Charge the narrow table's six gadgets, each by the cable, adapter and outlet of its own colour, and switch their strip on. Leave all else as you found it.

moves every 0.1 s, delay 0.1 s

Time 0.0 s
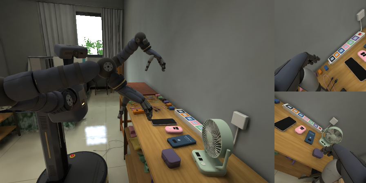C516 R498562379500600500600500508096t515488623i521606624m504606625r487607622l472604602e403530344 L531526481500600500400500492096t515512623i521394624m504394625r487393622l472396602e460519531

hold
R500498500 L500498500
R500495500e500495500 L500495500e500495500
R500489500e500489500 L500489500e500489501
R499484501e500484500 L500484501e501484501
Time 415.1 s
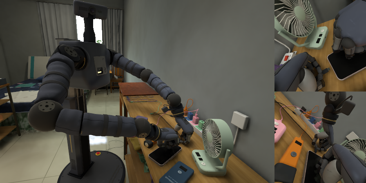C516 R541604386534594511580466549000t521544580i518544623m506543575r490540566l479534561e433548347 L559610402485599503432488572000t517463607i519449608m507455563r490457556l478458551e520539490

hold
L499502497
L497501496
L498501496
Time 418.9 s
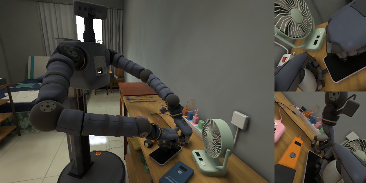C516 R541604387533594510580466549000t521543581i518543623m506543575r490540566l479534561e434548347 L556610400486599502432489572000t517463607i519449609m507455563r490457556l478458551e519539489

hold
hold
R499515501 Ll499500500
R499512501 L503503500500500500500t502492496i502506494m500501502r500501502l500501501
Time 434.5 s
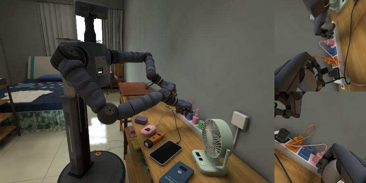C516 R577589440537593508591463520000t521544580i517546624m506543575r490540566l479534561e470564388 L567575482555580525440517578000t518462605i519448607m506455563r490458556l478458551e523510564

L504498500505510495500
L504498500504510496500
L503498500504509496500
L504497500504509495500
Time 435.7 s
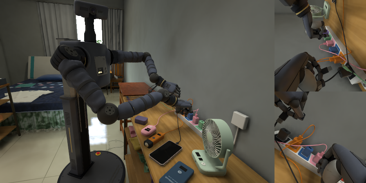C516 R577589440537593508591463520000t521544580i517546624m506543575r490540566l479534561e470564388 L578574483579559518471510595000t518462605i519448607m506455563r490458556l478458551e521510568

L513501502504504492500
L513502502504504493500
L514504502503505493500
L514507502503504494500
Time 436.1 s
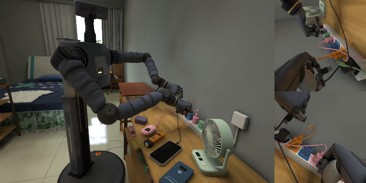C516 R577589440537593508591463520000t521544580i517546624m506543575r490540566l479534561e470564388 L584574483586549515478507597000t518462605i519448607m506455563r490458556l478458551e521511568

L513510503502502496500
L510511502501501498500
L505507501
hold
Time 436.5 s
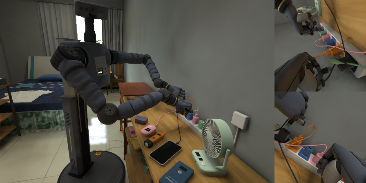C516 R577589440537593508591463520000t521544580i517546624m506543575r490540566l479534561e470564388 L589578484589544514482505598000t518462605i519448607m506455563r490458556l478458551e522515567

hold
hold
hold
R497498492500494501500 L495492497498500502500
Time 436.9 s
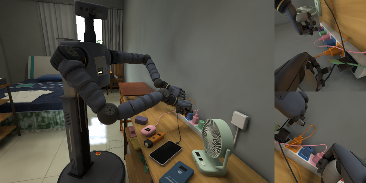C516 R577589440537593508591463520000t521544580i517546624m506543575r490540566l479534561e470564388 L589578484589544514482506598000t518462605i519448607m506455563r490458556l478458551e522515567

R494496483500487501500 L490485493497500504500
R492494476499483501500 L488480490497500504500
R491493474500481502500 L487481490497500505500e501486501
R491493474500480502500 L488481491496500505500e500484500
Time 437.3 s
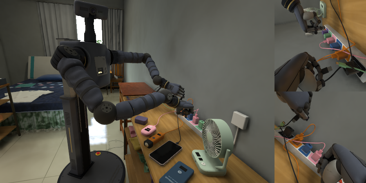C516 R574587432532594515585465540000t521544580i517546624m506543575r490540566l479534561e469556375 L584571481586550512481509598000t518462605i519448607m506455563r490458556l478458551e521510568

R491493474500481501500 L488483491496499506500e500487500
R491493474501481500500 L488487490497499507500e501489498
R491493473501480500500 L488491490497499508500e502490495
R491492474501480500500 L489496489497498508500
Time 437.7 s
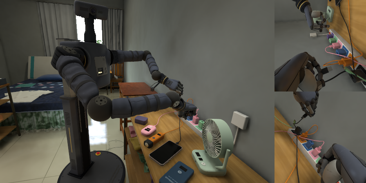C516 R570584421526594523570465562000t521544580i517546624m506543575r490540566l479534561e467548366 L579566476580559510479512597000t518462605i519448607m506455563r490458556l478458551e522505567

R491494476502480499500 L490500490498498509500
R492495480502483499500 L490502490498498510500
R494496485501486499500 L490501490497498510500
R497497491500492499500 L490501490497498509500
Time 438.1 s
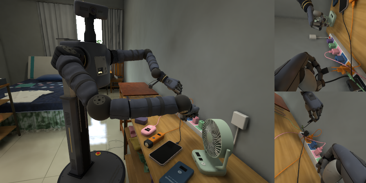C516 R567582413521593530554463576000t521544580i517546624m506543575r490540566l479534561e468548367 L575567472572568510475513596000t518462605i519448607m506455563r490458556l478458551e523503564

L490501490498498509500
L490502490498498509500
L491502490498498509500
L491503491498498509500
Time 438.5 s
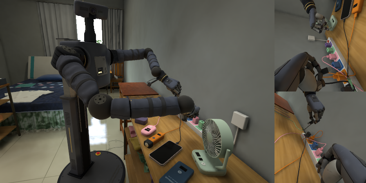C516 R566582411520593531550463578000t521544580i517546624m506543575r490540566l479534561e469547367 L570568468561579509470512595000t518462605i519448607m506455563r490458556l478458551e525501560

L491503492497497509500e503494491
L491505494497497508500e502497495
L491506496497496507500
L491508498497495507500
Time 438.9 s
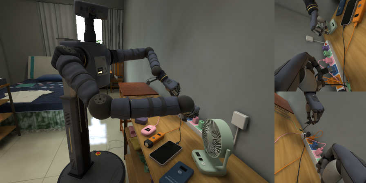C516 R566582411520593531550463578000t521544580i517546624m506543575r490540566l479534561e469547367 L566570465552585508465512593000t518462605i519448607m506455563r490458556l478458551e526500558

L491508499498495506500
L491509499498495506500
L492508499497495506500
L491509499497495506500
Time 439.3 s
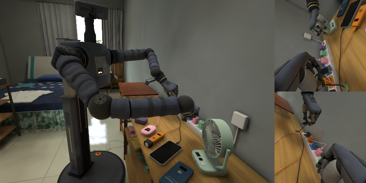C516 R566582411520593531550463578000t521544580i517546624m506543575r490540566l479534561e469547367 L562574464543590509457512589000t518462605i519448607m506455563r490458556l478458551e527502557

L491509500497495506500
L491509499497495506500
L492508499497495506500
L492508499498496506500
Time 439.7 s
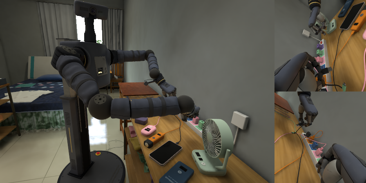C516 R566582411520593531550463578000t521544580i517546624m506543575r490540566l479534561e469547367 L558578464533594507448512585000t518462605i519448607m506455563r490458556l478458551e527506557

L492509500498496506500
L491509499497495506500
L491509499497495505500
L492508500497495505500
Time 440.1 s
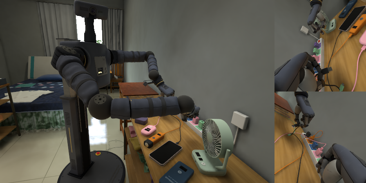C516 R566582411520593531550463578000t521544580i517546624m506543575r490540566l479534561e469547367 L554582463524597505442510580000t518462605i519448607m506455563r490458556l478458551e527509557

L493507500498495505500
L496505500
hold
hold
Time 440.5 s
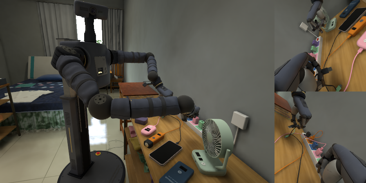C516 R566582411520593531550463578000t521544580i517546624m506543575r490540566l479534561e469547367 L552584463520598504438509578000t518462605i519448607m506455563r490458556l478458551e527511556

hold
L494504497498498503500e501501497
L489509493496496505500e502505495
R499500500 L487512491496496505500e502511495
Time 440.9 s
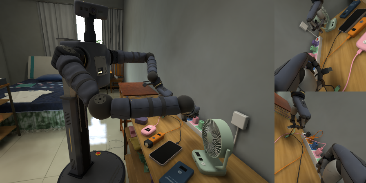C516 R566582411520593531550463578000t521544580i517546624m506543575r490540566l479534561e469547367 L549586462516599502435509576000t518462605i519448607m506455563r490458556l478458551e528511555

L487512492496496505500e501514495
L488511492496495505500e501513496
L487511493495495506500e500513496
L486511494495496506500e500511496
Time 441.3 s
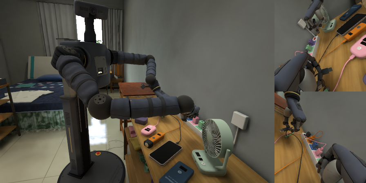C516 R566582411520593531550463578000t521544580i517546624m506543575r490540566l479534561e469547367 L544591458508600497429508570000t518462605i519448607m506455563r490458556l478458551e528517553

L484510494496497505500e500510498
L482509497497499505500e498512502
L481506500497501504500e497508507
L480504504497503503500
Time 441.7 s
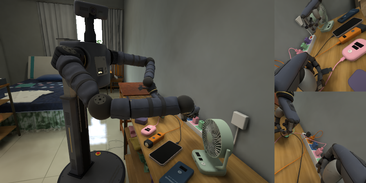C516 R566582411520593531550463578000t521544580i517546624m506543575r490540566l479534561e469547367 L536595456501600491428507569000t518462605i519448607m506455563r490458556l478458551e527521554

L479503505498503503500
L480502505498503503500
L481502506498504503500
L482502508498504502500
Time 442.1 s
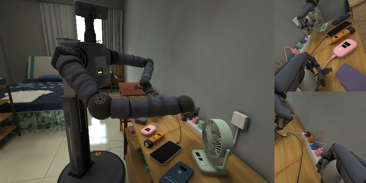C516 R566582411520593531550463578000t521544580i517546624m506543575r490540566l479534561e469547367 L527596458496599488431506572000t518462605i519448607m506455563r490458556l478458551e525524558

L483502511498504502500
L483502513498504502500e493499514
L485502514499505502500
L486501514499505502500
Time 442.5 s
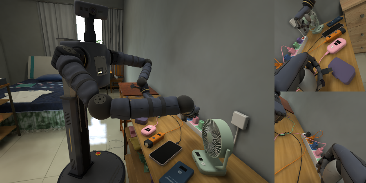C516 R566582411520593531550463578000t521544580i517546624m506543575r490540566l479534561e469547367 L521597463494599486435507575000t518462605i519448607m506455563r490458556l478458551e523524563

L486501514499505502500
L486502515499504502500
L487502514499504502500
L492501508
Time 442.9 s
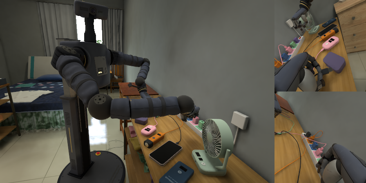C516 R566582411520593531550463578000t521544580i517546624m506543575r490540566l479534561e469547367 L515597469490598485440506580000t518462605i519448607m506455563r490458556l478458551e519523570

hold
hold
hold
hold
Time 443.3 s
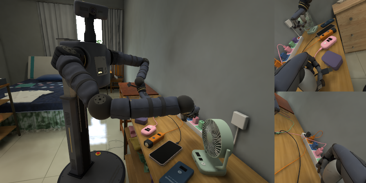C516 R566582411520593531550463578000t521544580i517546624m506543575r490540566l479534561e469547367 L513597470489598485441506581000t518462605i519448607m506455563r490458556l478458551e518523572

hold
L501494508499500501500
L502489516498500503500
L502487520498500504500
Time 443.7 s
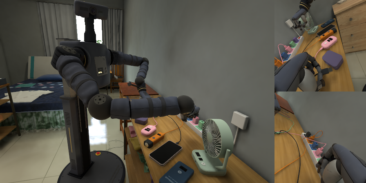C516 R566582411520593531550463578000t521544580i517546624m506543575r490540566l479534561e469547367 L514596472488598484441506580000t518462605i519448607m506455563r490458556l478458551e517522573

L502487520498500505500
L503488519498500505500
L504489518498500504500
L504490518498501504500
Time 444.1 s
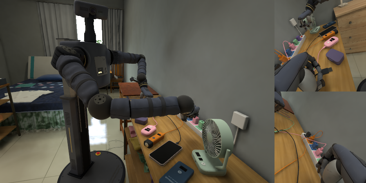C516 R566582411520593531550463578000t521544580i517546624m506543575r490540566l479534561e469547367 L515591480482596481441505580000t518462605i519448607m506455563r490458556l478458551e510515583

L504490518498501503500
L506491518499501502500e481495516
L506493517499502502500e481499515
L507495516499502502500e482502513
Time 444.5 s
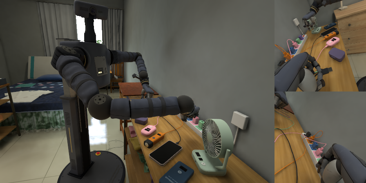C516 R566582411520593531550463578000t521544580i517546624m506543575r490540566l479534561e469547367 L517587488478595479442504581000t518462605i519448607m506455563r490458556l478458551e502511590

L508496516500502501500
L508496516500502501500
L508496515500503501500
L508496516500503501500
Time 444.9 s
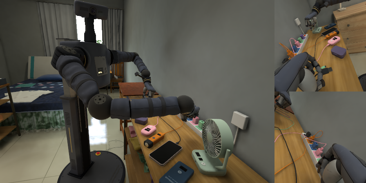C516 R566582411520593531550463578000t521544580i517546624m506543575r490540566l479534561e469547367 L520585496475594479444504583000t518462605i519448607m506455563r490458556l478458551e493511596

L508496516
L508496515499502500500
L508496515499503501500
L508496515500503501500
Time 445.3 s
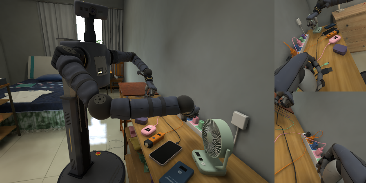C516 R566582411520593531550463578000t521544580i517546624m506543575r490540566l479534561e469547367 L523583502474594479447504585000t518462605i519448607m506455563r490458556l478458551e489511598

L507497514
L505498509500501500500
hold
L500500500
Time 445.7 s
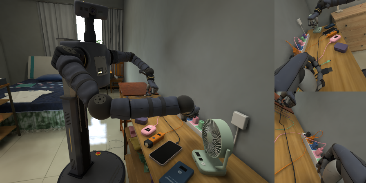C516 R566582411520593531550463578000t521544580i517546624m506543575r490540566l479534561e469547367 L526582507473594479449504586000t518462605i519448607m506455563r490458556l478458551e486511600

hold
hold
hold
R503502508500506501500 L507498498501500496500
R506504516499513501500 L514497495503501492500
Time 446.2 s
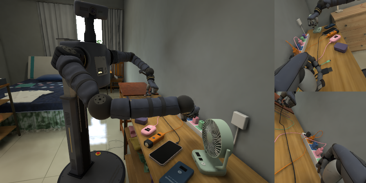C516 R566582411520593531550463578000t521544580i517546624m506543575r490540566l479534561e469547367 L526582506473594479449504586000t518462605i519448607m506455563r490458556l478458551e486511600

R508506522499517501500 L517496493503501490500
R508506524499519501500 L517496493503501489500
R508506526499519501500 L517495494503501489500
R508505527499520500500 L517495494503501489500
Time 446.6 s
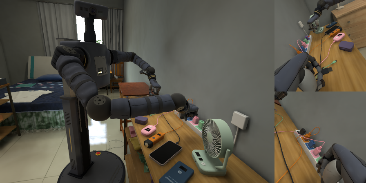C516 R569584419525594524568465565000t521544580i517546624m506543575r490540566l479534561e467548367 L533581504485598484451507587000t518462605i519448607m506455563r490458556l478458551e490511598

R509506527500520499500 L517496494503501489500
R509506526501520499500 L517496494503501489500
R509507526501520499500 L517496494503501490500
R509506525500520498500 L517497494503501490500
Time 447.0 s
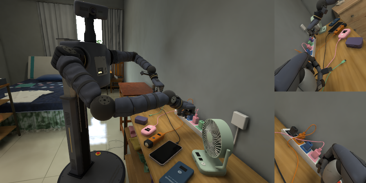C516 R573587432531594515585465540000t521544580i517546624m506543575r490540566l479534561e470554374 L542579502503599489454511588000t518462605i519448607m506455563r490458556l478458551e495510595

R508505521500517498500 L517497494503501489500
R506503515500513498500 L516497494503501489500
R504502507500508499500 L515497493503501490500e510497492
R501501502 L514497493503501490500e509496494
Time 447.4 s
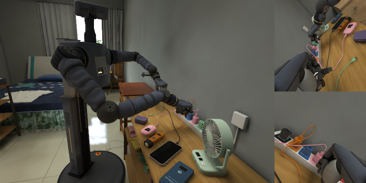C516 R576589440536593509590463522000t521544580i517546624m506543575r490540566l479534561e471561384 L549578500516598493457513589000t518462605i519448607m506455563r490458556l478458551e498509593

L513497494503501490500
L511499495504501491500
L510499495504502491500
L510499495503502491500
